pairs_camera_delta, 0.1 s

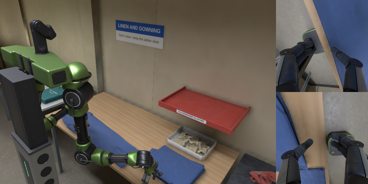R 75 534 1242, -1 90 43, -67 31 -67, 47, tips 0 -33 146, 12 32 147, -12 31 146. L -469 313 1701, -16 95 28, 91 3 42, 46, tips 0 32 145, 12 -31 146, -12 -31 147. Base. Camera 1107, 1 -90 -43

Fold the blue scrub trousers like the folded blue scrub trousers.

R: position x=+0 y=+0 z=+0 grip=+1 thumb thumb_x=+0 thumb_y=+0 thumb_z=+0 index index_x=+0 index_y=+0 index_z=+0 middle middle_x=+0 middle_y=+0 middle_z=+0 | L: rotation rx=-0.1 ry=+0.0 rz=-0.1 grip=-1 thumb thumb_x=+0 thumb_y=+0 thumb_z=+0 index index_x=+0 index_y=-1 index_z=+0 middle middle_x=+0 middle_y=+0 middle_z=+0 | base forward=+0 left=-49 turn_left=-0.1
